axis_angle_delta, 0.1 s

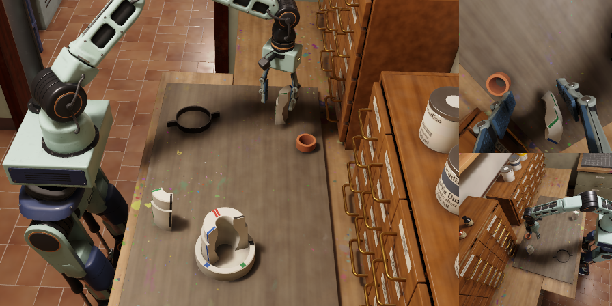R 581 216 176, -1 -1 -100, -93 38 0, 72. Base. Camera 505 -1073 1204, -4 72 -70, 100 5 0

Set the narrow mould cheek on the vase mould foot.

position: 1.5 5.2 -0.3; rotation: 0.04 -0.05 -1.00 10.7
base: 0.0 0.0 0.0
